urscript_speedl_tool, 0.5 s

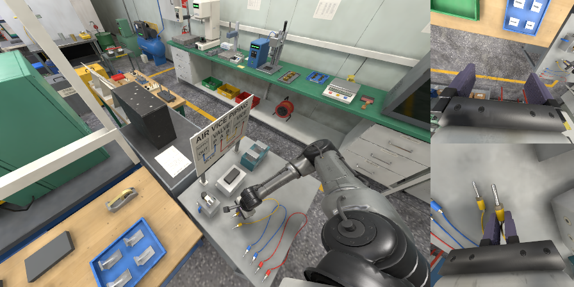R 134 809 210, -14 99 -7, -43 0 90, 12. L -404 319 -150, 0 100 0, 69 0 73, 94. Base. Camera 1717, 0 77 64, 100 0 0

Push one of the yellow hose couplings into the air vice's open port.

speedl(in_tool([-0.091, 0.029, -0.050, -0.07, 0.00, 0.42]), a=5) # right
rq_move(255) # right
speedl(in_tool([0.000, 0.000, 0.000, 0.00, 0.00, 0.00]), a=5) # left
rq_move(0) # left
set_base([0.000, 0.000, 0.000])
